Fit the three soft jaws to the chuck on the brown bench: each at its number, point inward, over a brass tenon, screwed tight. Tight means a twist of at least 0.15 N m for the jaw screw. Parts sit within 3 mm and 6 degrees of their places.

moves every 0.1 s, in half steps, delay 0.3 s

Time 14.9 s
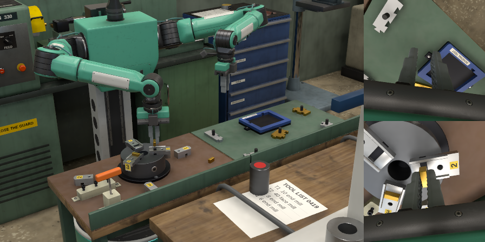C525 R471710657500600500600500505008e381636675 L540690738500600500545500589019e580634822

R496522501
R494532501500498500500
R494538501
R492536500
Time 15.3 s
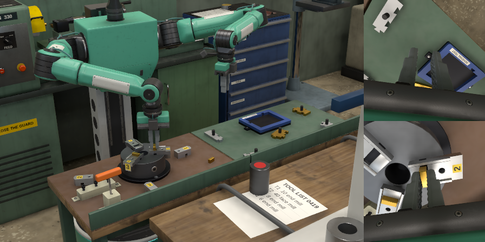C525 R471713657500600500600500505008e381638675 L540690739500600500545500589019e580634822

hold
hold
R496514501
R498502501500500500511
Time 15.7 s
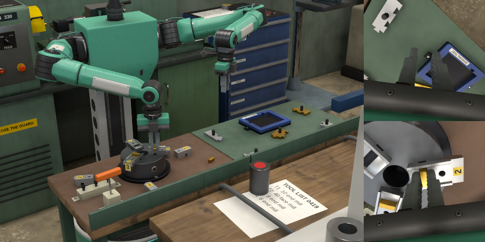C525 R471714657500600500600500506008e381639675 L540690739500600500545500589019e580634822

R498498501
hold
R497498503500500500500
R497494503
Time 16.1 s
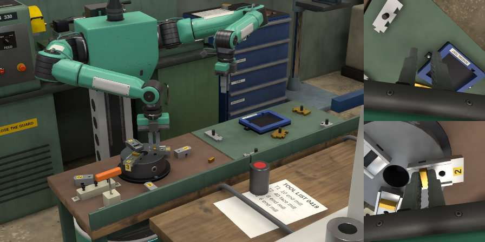C525 R471715657500600500600500506019e381639675 L540690738500600500545500589019e580635822

R498480501
R498466501
R507468504500504500500
R523480508500512500503
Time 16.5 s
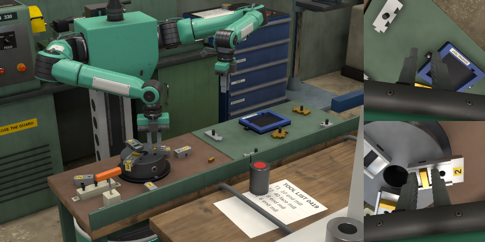C525 R471713657500600500600500506019e381638675 L540690738500600500545500589019e580634822

R554490513500524500500
R588496519500538500500e595502517
R613502525500548500500e621508527
R623506528500554500500e631516538
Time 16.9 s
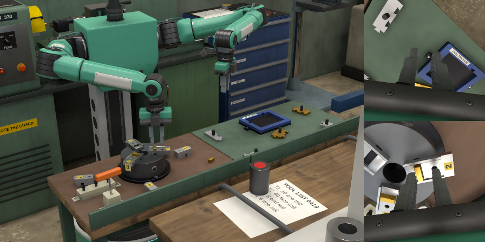C525 R477709658500600500600500497022e386636676 L540690738500600500545500589019e580634822

R624526530500556500500
R623544528498554500500
R609560525499548498500
R587564521499540498500
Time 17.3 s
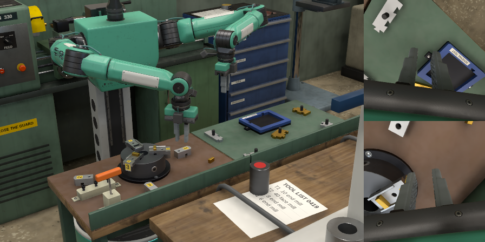C525 R503711663499600501592501460022e412639684 L541690738500600500545500589019e580634822

R551552512499524498500
R521534505499510498500
R502516500
hold
